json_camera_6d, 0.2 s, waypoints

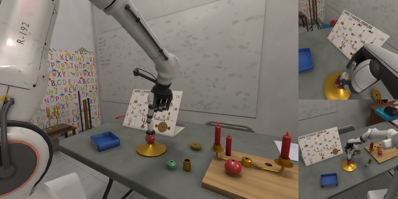R 6 87 746, -24 95 22, 16 -18 97, 26, tips 22 33 176, 22 99 178, 9 61 105, -14 57 94, -30 55 84. Base. Camera 378, -3 -99 -16
{"arm": {"position": [0.006, 0.087, 0.746], "rotation": [-0.957, -0.267, 0.110, 0.163, -0.182, 0.970], "gripper": 0.026, "thumb": [0.022, 0.033, 0.176], "index": [0.022, 0.099, 0.178], "middle": [0.009, 0.061, 0.105], "ring": [-0.014, 0.057, 0.094], "little": [-0.030, 0.055, 0.084]}, "base": [0.000, 0.000, 0.000]}

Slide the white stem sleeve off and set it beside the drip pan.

{"arm": {"position": [0.006, 0.107, 0.750], "rotation": [-0.957, -0.267, 0.111, 0.164, -0.183, 0.969], "gripper": 0.021, "thumb": [0.022, 0.036, 0.176], "index": [0.022, 0.094, 0.178], "middle": [0.009, 0.062, 0.105], "ring": [-0.014, 0.057, 0.094], "little": [-0.030, 0.055, 0.085]}, "base": [0.000, 0.000, 0.000]}
